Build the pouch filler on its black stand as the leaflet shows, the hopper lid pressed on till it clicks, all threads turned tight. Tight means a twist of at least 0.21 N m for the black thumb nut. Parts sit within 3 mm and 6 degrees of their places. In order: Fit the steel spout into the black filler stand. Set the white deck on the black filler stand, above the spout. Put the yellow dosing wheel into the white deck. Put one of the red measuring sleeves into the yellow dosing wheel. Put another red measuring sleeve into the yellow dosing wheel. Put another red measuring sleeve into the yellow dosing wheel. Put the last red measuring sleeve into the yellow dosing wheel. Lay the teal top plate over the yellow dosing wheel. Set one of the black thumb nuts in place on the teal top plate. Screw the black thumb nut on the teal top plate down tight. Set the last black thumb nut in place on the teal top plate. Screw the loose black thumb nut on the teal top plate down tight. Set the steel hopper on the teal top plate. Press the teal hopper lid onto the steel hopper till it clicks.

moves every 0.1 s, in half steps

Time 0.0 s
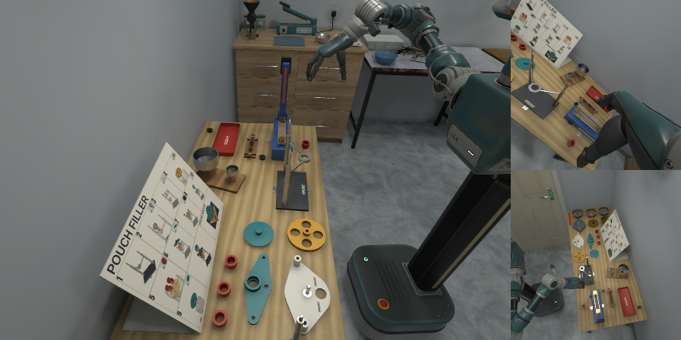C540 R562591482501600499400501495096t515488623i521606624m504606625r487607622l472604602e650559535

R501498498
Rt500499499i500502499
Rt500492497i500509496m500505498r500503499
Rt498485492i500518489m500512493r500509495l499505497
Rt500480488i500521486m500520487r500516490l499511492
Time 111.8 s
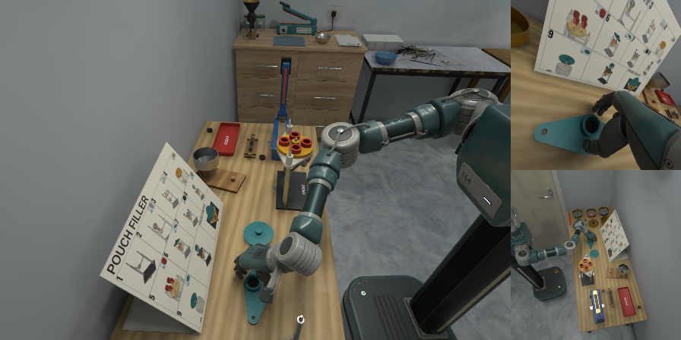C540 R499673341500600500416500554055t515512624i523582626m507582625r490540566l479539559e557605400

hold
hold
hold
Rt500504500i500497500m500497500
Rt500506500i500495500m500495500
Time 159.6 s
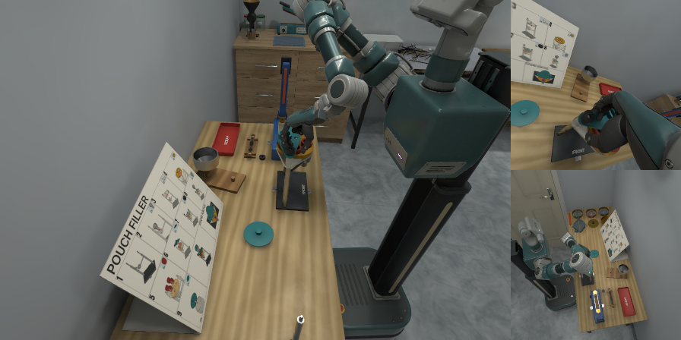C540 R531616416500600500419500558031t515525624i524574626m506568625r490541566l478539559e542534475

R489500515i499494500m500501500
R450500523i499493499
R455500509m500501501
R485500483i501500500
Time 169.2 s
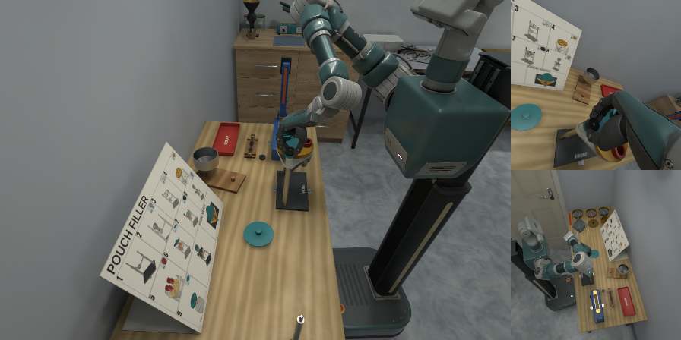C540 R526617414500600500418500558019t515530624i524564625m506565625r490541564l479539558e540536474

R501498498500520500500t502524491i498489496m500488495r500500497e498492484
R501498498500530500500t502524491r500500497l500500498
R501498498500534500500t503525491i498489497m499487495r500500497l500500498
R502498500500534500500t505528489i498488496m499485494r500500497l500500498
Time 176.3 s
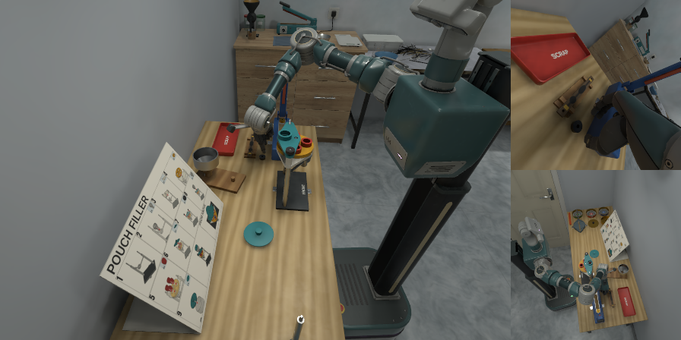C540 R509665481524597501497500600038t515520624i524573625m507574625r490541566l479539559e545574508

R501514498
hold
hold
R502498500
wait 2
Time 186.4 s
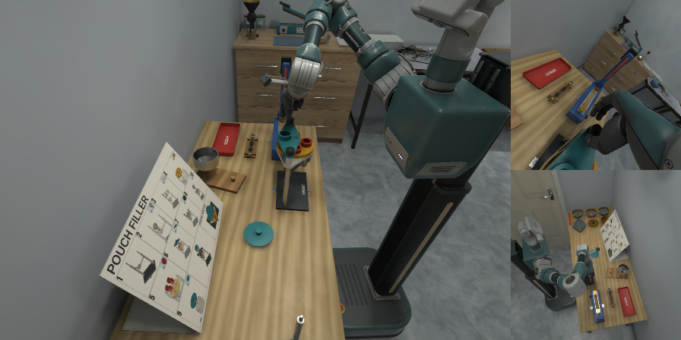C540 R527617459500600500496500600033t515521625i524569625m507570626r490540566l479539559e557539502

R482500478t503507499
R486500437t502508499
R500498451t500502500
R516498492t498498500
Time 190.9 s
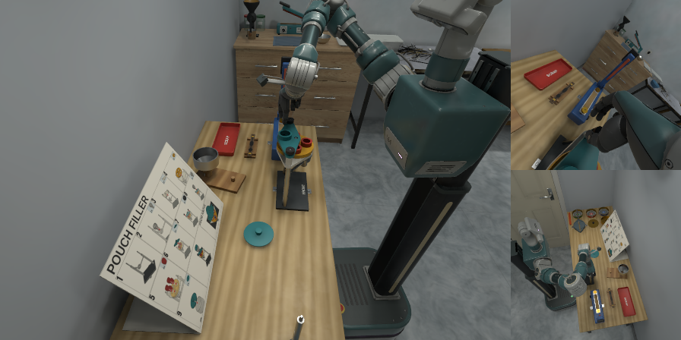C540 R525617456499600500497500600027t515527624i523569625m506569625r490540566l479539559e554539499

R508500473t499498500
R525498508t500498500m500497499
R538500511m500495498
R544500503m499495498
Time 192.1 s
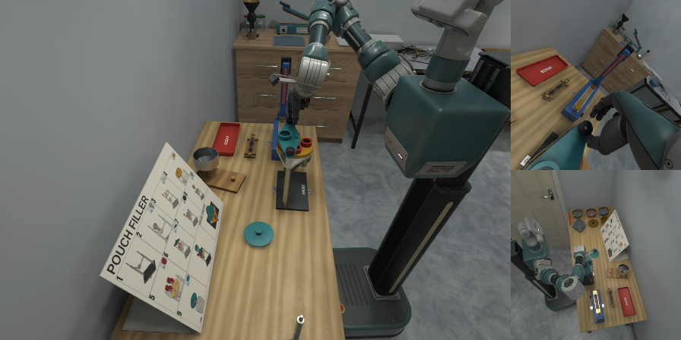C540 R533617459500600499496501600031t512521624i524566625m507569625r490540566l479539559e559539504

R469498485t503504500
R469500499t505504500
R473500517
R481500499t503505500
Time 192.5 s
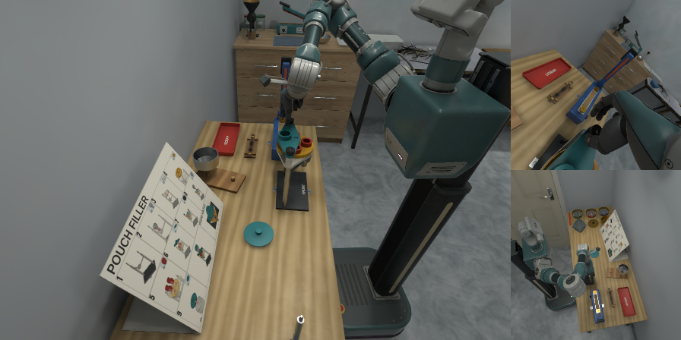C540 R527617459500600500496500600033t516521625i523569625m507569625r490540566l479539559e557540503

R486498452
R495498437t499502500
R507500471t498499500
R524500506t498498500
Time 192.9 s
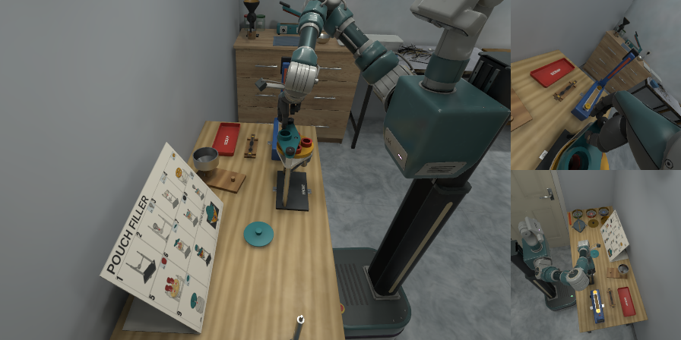C540 R524617451499600501496499600029t516526624i523569625m507572626r490540566l479539559e552538496

R538500511e517496518
R544500503m498496499e515494511
R543498498m498494499e513496509
R537500493m498493499e508498506
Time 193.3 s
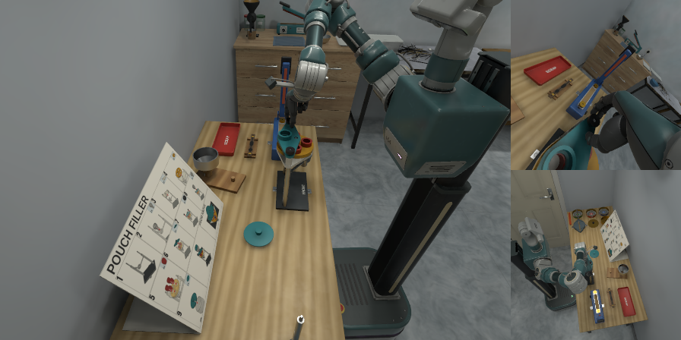C540 R532617454499600500496500600032t515524624i525573626m506571625r490540566l479539559e555537498

R533500482e499492494
R520500499i499493499m500501500
R498498542i499491499m501502500
R483498554i499490499
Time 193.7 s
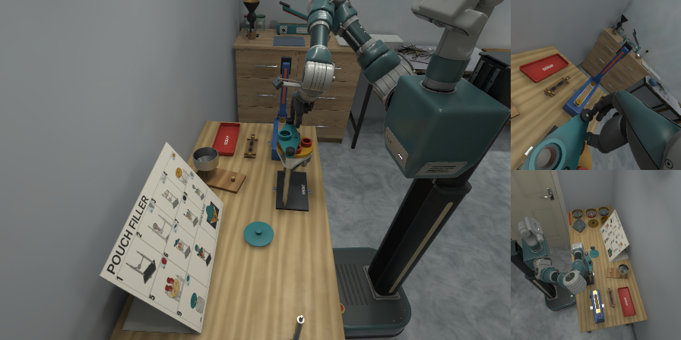C540 R535617456499600500496500600030t515524624i524570625m506569625r490540566l479539559e557538501

R481500523i500497500
R477500489i500501500
R469500483t503504500i500503500
R467498498t505504500
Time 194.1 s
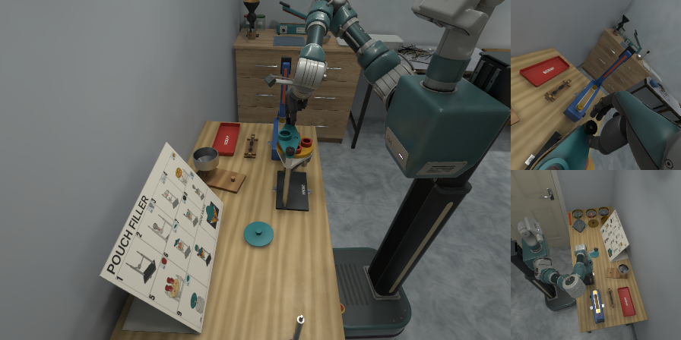C540 R530617457500600500496500600032t511521624i523568625m506569625r490540566l479539559e557540502

R473498517t505505500
R483500498t503504499
R486500452t502505499e468482452
R495498437t500501499
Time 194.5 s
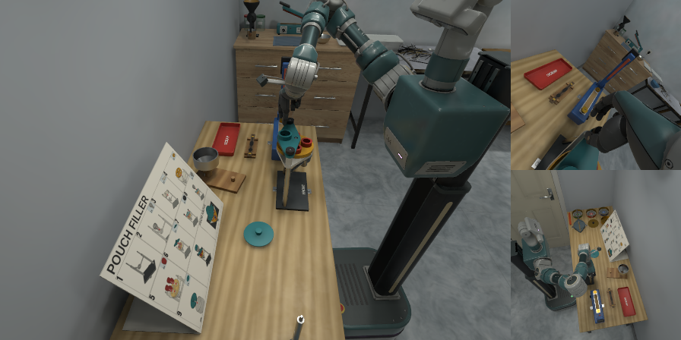C540 R525617456500600500497500600028t517526624i523569625m506569625r490540566l479539559e554539499

R507498471t498499500
R525500508
R538500513
R544500503t499499500m499496499
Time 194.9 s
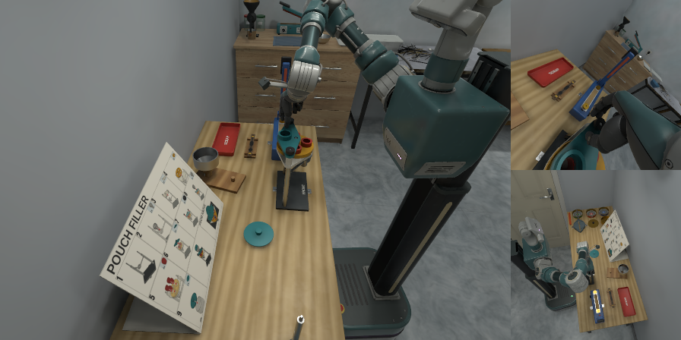C540 R527617454499600500496500600031t515525624i523569625m507573626r490540566l479539559e554538498

R543498498
R537498491m499494498
R534500481
R520500499i499493499m500500501
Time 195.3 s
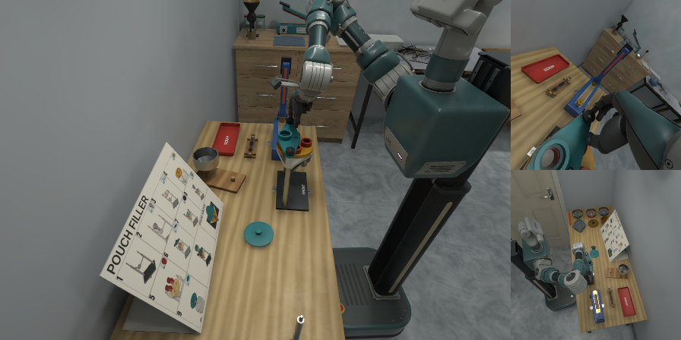C540 R534617453499600500496500600032t515525624i524576626m506568624r490540566l479539559e554537498

R496500542i499491499m500502501e533518549
R483500554i500491499e539522556
R481500521i500497500
R477498489i500501500
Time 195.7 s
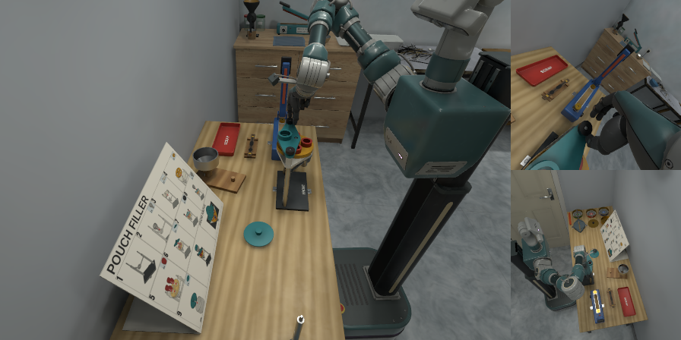C540 R533617459500600499496501600032t512521624i524566625m506570625r490540566l479539559e559539504

R469498485t503503500i500503500
R469500499t505503500
R473500517t506504500
R481500499t504505500
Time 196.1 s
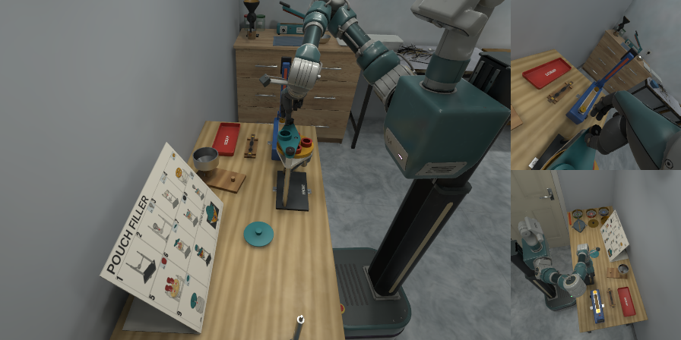C540 R527617459500600500496500600033t516521624i524569625m506570625r490540566l479539559e557540503

R485498450t502506500
R494498435t500502500
R507498471t498499500
R525500508e516498517
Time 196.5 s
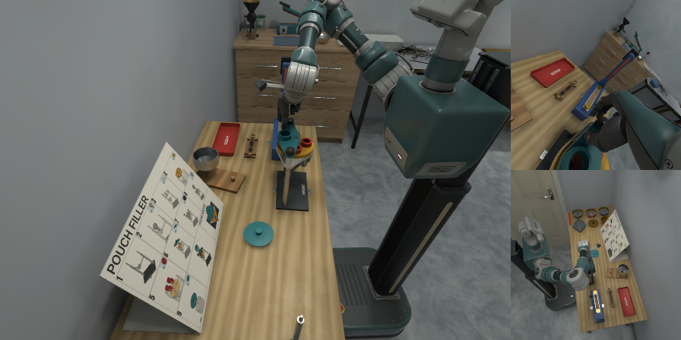C540 R524617451499600501496499600030t517526624i524569625m507573626r490540566l479539559e551538496

R538500513m500496499e519496518
R544500503m499496499
R543498498m499494499
R537500493m499493498
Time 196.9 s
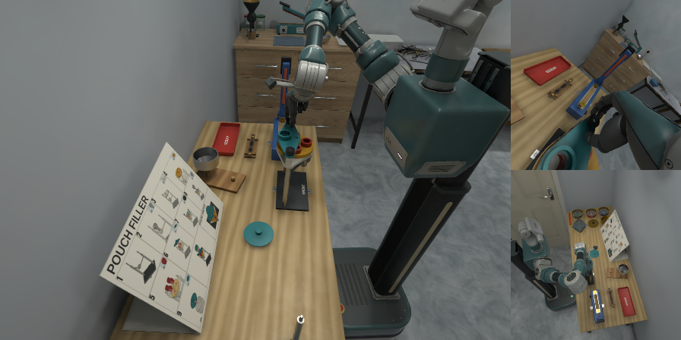C540 R532617454499600500496500600032t515525624i525573626m506571626r490540566l479539559e555537499

R533500482i499495500
R520500489i499493500m500501500
R500500515i499490499
R482500527i499488499
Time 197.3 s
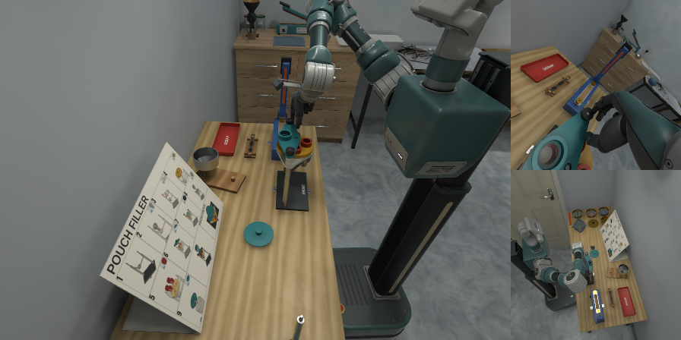C540 R535617453500600501497499600031t515525624i524573626m506569625r490540566l479539559e555537499

R469502516i499491498
R471502499
Ri500498499
R499498494
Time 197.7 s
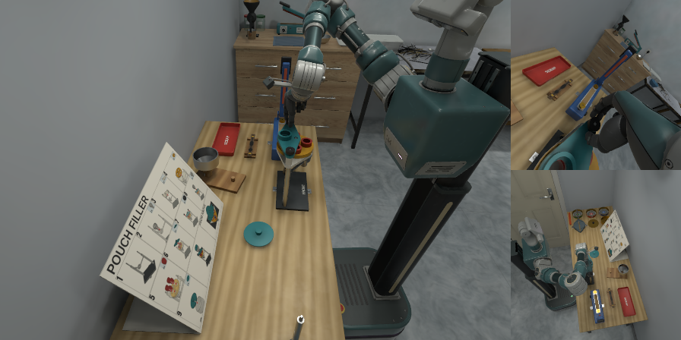C540 R530617455500600500496500600028t515525624i523566625m506569625r490540566l479539559e555539500

Ri500499500
Ri500499500
Rt500505500i500501500m500495500
Ri500501500
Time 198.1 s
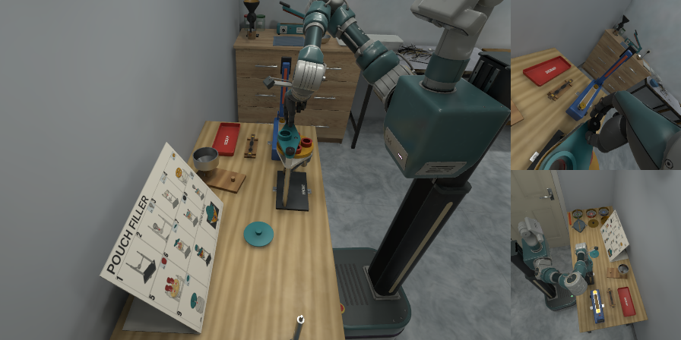C540 R530617455500600500496500600026t515527624i524567625m506568625r490540566l479539559e555539500

Rt500505500i500501500m500501500
Rt500505500m500501500
Rt500501499m500498499
Rt500510497i499495499m500492498r500501498l500500499
Rt501515495i499492498m500489496r500500497l500500497
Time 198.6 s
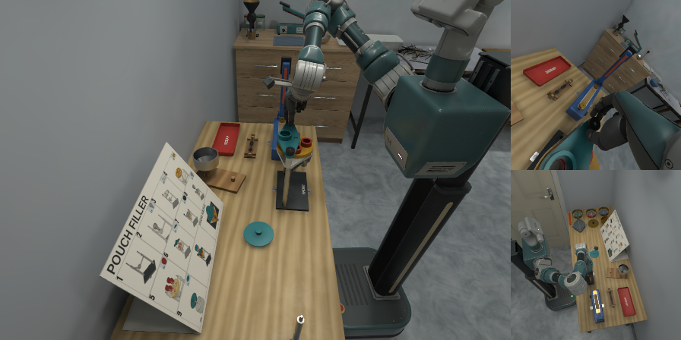C540 R530617455500600500496500600022t515530624i524567625m506568625r490540566l479539559e555539500

Rr500500497l501500497
R501498498500506500500t502518494i499492498m500489496r500500497
R501498498500520500500t502522492i499491498m499488496r500500497l501501498e499494494
R501500498500530500500t503523491i499490497m499487495r500500497l500500498
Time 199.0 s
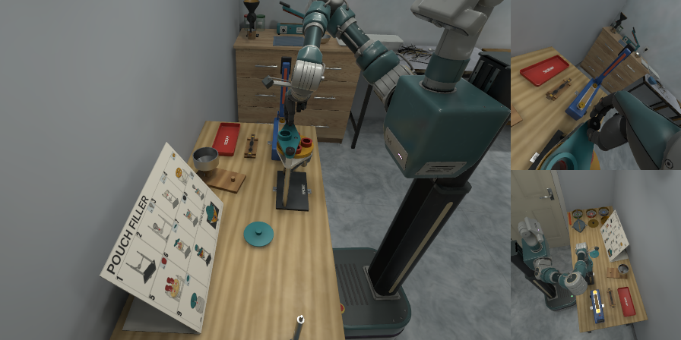C540 R530617455500600500502500600020t515531624i524565625m506567625r490540562l479540556e554539499

R501498498500534500500t503524491r500500497l500500498
R502498500500534500500t503523492i498490497m500486495r500501497l500500498
R502500500500534500500
R504500499500534500500r500501498l500501498
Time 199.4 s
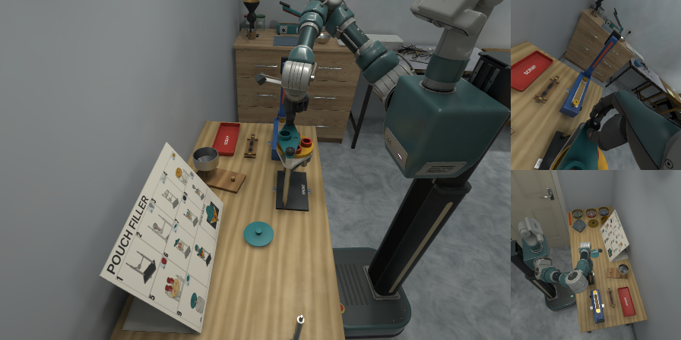C540 R530617455500600500527500596019t515532624i524565625m506566625r490541559l479540553e553539498

R504500499500534500500
R504500499500534500500e500498498
R503500497500534500500m500487495r500501499l500501499
R503500497498534500500t503527489i498489496m500486494
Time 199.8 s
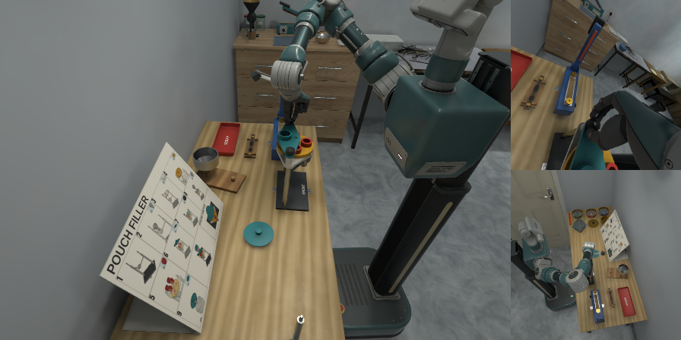C540 R530617455500600500549500587019t515532624i524565625m506566625r490541557l478541552e552538497

R503500497498534500500t504530487i498486496m499484493r500501499
R503500497500534500500t504533485i498485495m499482492r499501499
R503500497500534500500
R503500497500534500500r500501499
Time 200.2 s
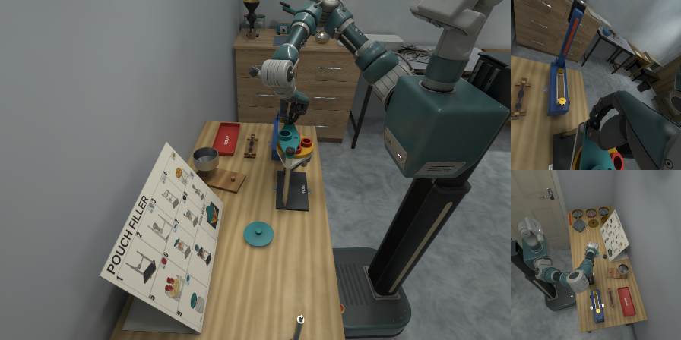C540 R529617455500600500569500573018t515532624i525564625m506566625r490542556l478542551e552539498

R504500499498534500500
R504500499498534500500e504502507
R503500497500534500500
R503500497500530500500
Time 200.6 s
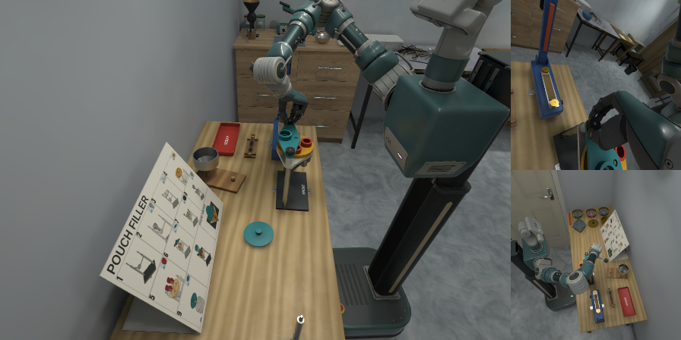C540 R529617456500600500584500554018t514532624i525564624m506566625r490543556l478542551e553540499

R505500497500520500500
R505500497499514502500t508533485
R505500497500512500500
R505500497500512500500
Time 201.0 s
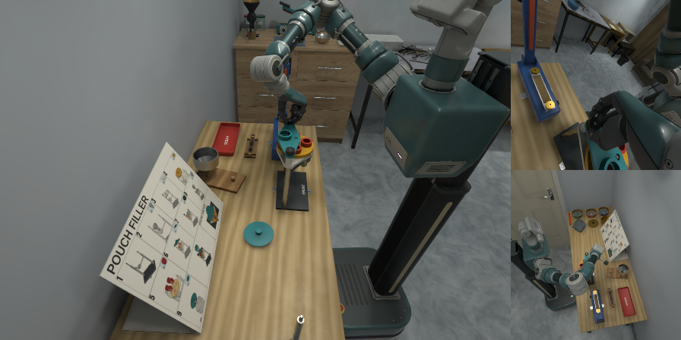C540 R529617456499600500590501543018t513532624i525564624m506566625r490543556l478542551e553540500

R503500497500512500500
R503500497498512500500
R503500497498512500500
R503500495500512500500t509533484e500512510
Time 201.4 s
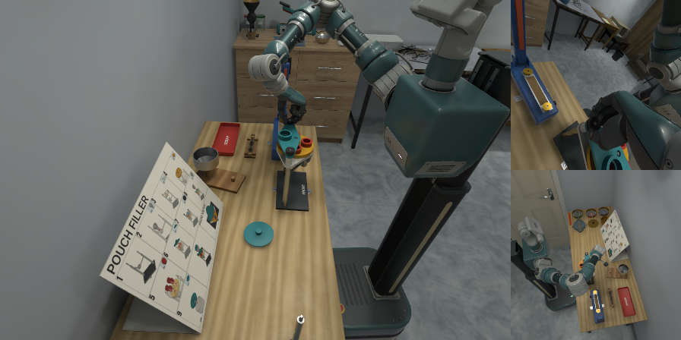C540 R529617456500600500593500536018t513532624i525564624m506566625r490543556l478542551e554541501

R505500495500512500500
R505500497500512500500e501516512
R503500497500512500500
R503500497500512500500t511533484i496485494
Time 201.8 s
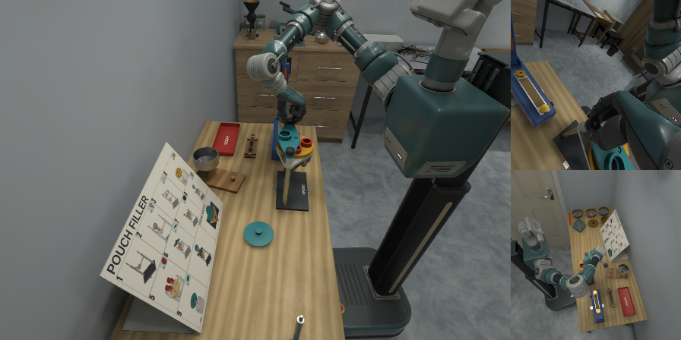C540 R529617456500600500596500528018t513532624i525564625m506566625r490543556l478542551e554543503

R503500497499512502500
R503500497499512502500
R503500497500512500500e503512512
R503500497500512500500
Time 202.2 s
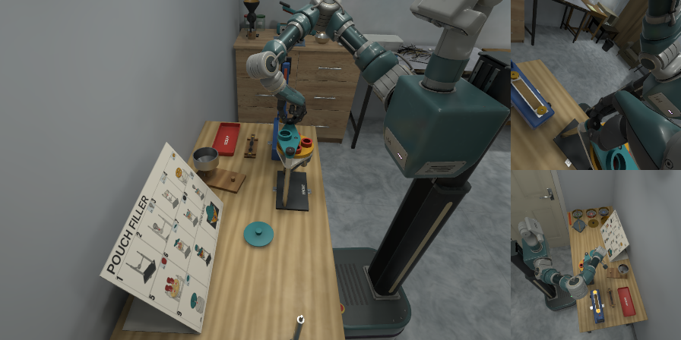C540 R529617456500600500598500520018t514532624i524564624m506566625r490543556l478542551e555544504

R503500497500512500500
R503500495499512502500t505531485i498485495e503514514
R502498493500512502500t501530486i498486496
R502498493498512500500e501518514
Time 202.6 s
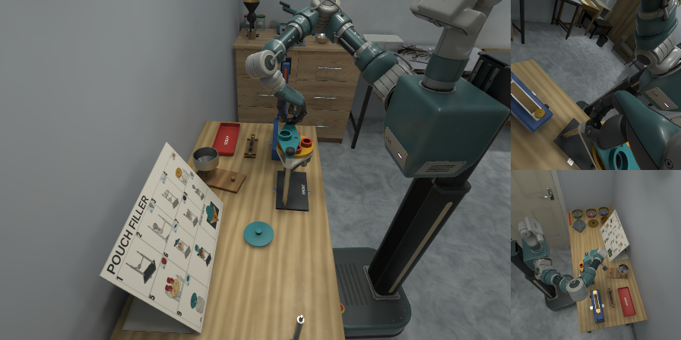C540 R530617456500600500599500512015t521534623i524563624m506566625r490543556l478542551e555546506

R502500493498512500500
R502500493498512500500
R502500493500512502500
R502500493500510502500t501531486i498488495
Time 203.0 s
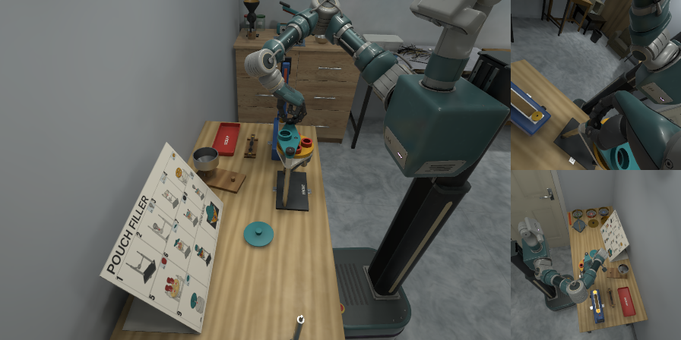C540 R529617456500600500600500504015t519533623i524562624m506566625r490543556l478542551e556548508

hold
hold
R502500491498508500500
R502500491498516500500e506518515
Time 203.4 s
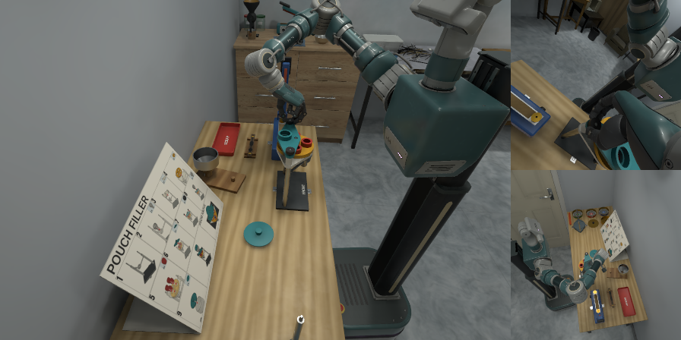C540 R530617456500600501600500500016t519533623i524562624m507566625r490543556l478542551e556548508

R504500493498520500500e509526520
R504500493499520502500t501531485i497489496
R504500491499520502500
R504500491500520502500
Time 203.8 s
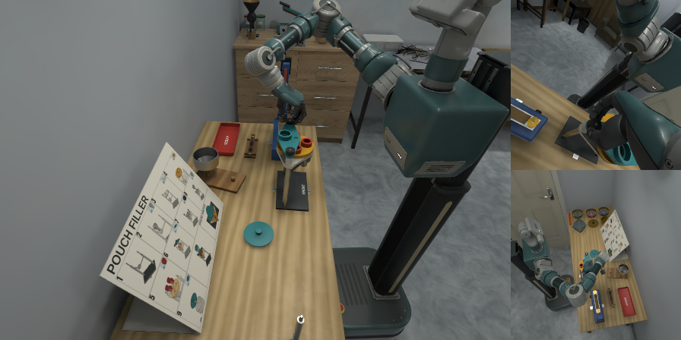C540 R530617457500600500599500487016t516533623i523561624m507566625r490543556l478542551e558551511

R504500491500522500500e508518516
R503500489498522500500e509526520
R501500489498520500500e511524520
R503500489499520502500e512518516
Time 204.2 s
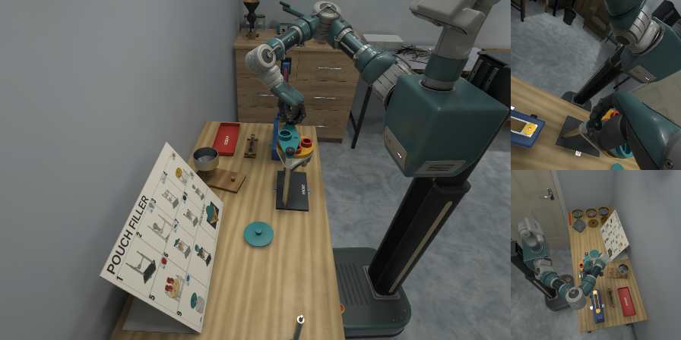C540 R530617457500600500596500473016t514532623i523561623m507567625r490543556l478542551e560554514

R503500489499516502500t506532485i498491497m498481492e512514514
R501500489498512500500
R501500489498508500500
R501500489499508502500
